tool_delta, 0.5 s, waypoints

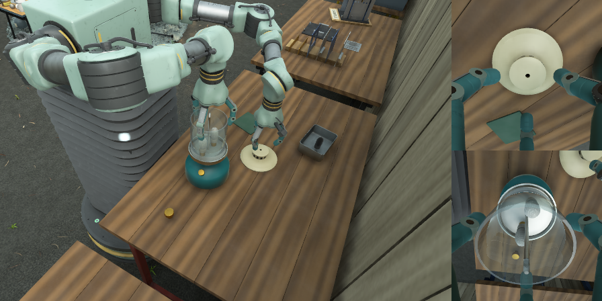R -6 562 626, 0 100 0, 65 0 -76, 104, tips 0 -61 147, 51 29 147, -52 29 147. L 181 697 704, 0 100 0, -64 0 -77, 73, tips 0 45 147, 38 -22 147, -39 -22 147. Base. Camera 790, 5 73 68, 100 -7 0

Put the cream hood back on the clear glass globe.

R498501504500500500485t500511500i482492499m517493500 L501501499500500500501i501500500m500500500 B500500500
